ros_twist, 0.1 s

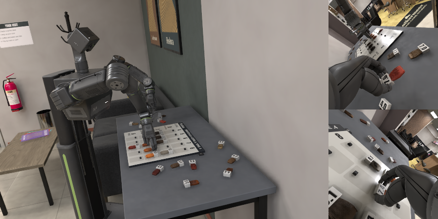R 435 -78 17, 1 0 -100, 48 -88 1, 26, tips 11 18 104, 21 56 106, 7 57 105, -8 36 47, -18 36 43. L 258 348 50, 0 0 -100, -38 92 0, 22, tips 13 -20 104, 20 -55 105, 5 -55 105, -9 -35 47, -18 -35 43. Base. Camera 930 -1168 602, -34 89 -31, 94 32 -11

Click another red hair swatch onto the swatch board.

right_twist: {linear: {x: 0.006, y: -0.011, z: 0.059}, angular: {x: 0.00, y: 0.00, z: 0.00}}
right_gripper: {position: 0.030}
right_thumb: {thumb_x: 0.000, thumb_y: 0.000, thumb_z: 0.000}
right_index: {index_x: 0.000, index_y: 0.000, index_z: 0.000}
right_middle: {middle_x: 0.000, middle_y: 0.000, middle_z: 0.000}
right_ring: {ring_x: 0.000, ring_y: 0.000, ring_z: 0.000}
right_little: {little_x: 0.000, little_y: 0.000, little_z: 0.000}
left_twist: {linear: {x: 0.145, y: -0.219, z: 0.004}, angular: {x: -0.01, y: -0.01, z: 0.05}}
left_gripper: {position: 0.007}
left_thumb: {thumb_x: 0.000, thumb_y: 0.000, thumb_z: 0.000}
left_index: {index_x: -0.005, index_y: -0.002, index_z: 0.011}
left_middle: {middle_x: 0.000, middle_y: 0.000, middle_z: 0.000}
left_ring: {ring_x: 0.000, ring_y: 0.000, ring_z: 0.000}
left_little: {little_x: 0.000, little_y: 0.000, little_z: 0.000}
cmd_vel: {linear: {x: 0.000, y: 0.000}, angular: {z: 0.00}}
